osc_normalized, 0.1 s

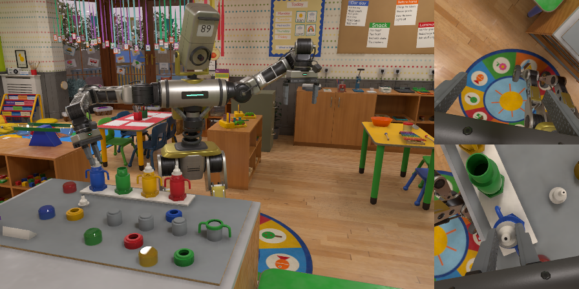R 221 -420 138, 23 29 -93, 78 -63 0, 25. L 337 386 370, 0 0 -100, 0 -100 0, 110. Base. Camera 1593 -222 571, -94 20 -27, 21 98 0

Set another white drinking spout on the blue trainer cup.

[0.000, 0.000, 0.000, 0.000, 0.000, 0.000, 0.16, 0.000, 0.000, 0.000, 0.000, 0.000, 0.000, -1.00, 0.000, 0.000, 0.000]
